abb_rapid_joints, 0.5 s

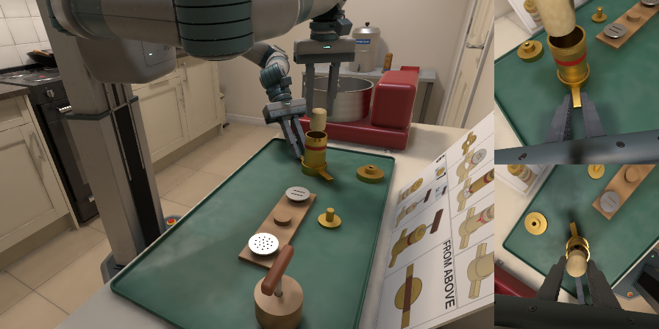R joints 85 31 -82 101 -93 96 -36, 605 -135 974, -1 0 -100, -97 -25 1, 39. L joints 57 26 -85 114 -146 57 39, 564 -83 826, 40 -56 -73, -81 -58 0, 18. Torso joints 715. Base. Camera 598 -867 1210, -22 86 -47, 97 22 -4
T_ROB_R: MoveAbsJ [85.1,31.5,-82.2,101.0,-93.1,96.1,-35.6], vmax, fine, tool0;
T_ROB_R: g_MoveTo 38.9;
T_ROB_L: MoveAbsJ [57.3,25.7,-85.2,114.1,-146.3,57.0,38.9], vmax, fine, tool0;
T_ROB_L: g_MoveTo 17.6;
Set_torso [715.0];
Set_base [0.0,0.0,0.0];

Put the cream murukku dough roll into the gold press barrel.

T_ROB_R: MoveAbsJ [82.6,31.9,-84.7,101.3,-95.9,92.7,-35.7], vmax, fine, tool0;
T_ROB_R: g_MoveTo 38.5;
T_ROB_L: MoveAbsJ [57.2,25.7,-85.0,114.2,-146.8,57.3,39.4], vmax, fine, tool0;
T_ROB_L: g_MoveTo 0.0;
Set_base [0.0,-0.1,0.0];
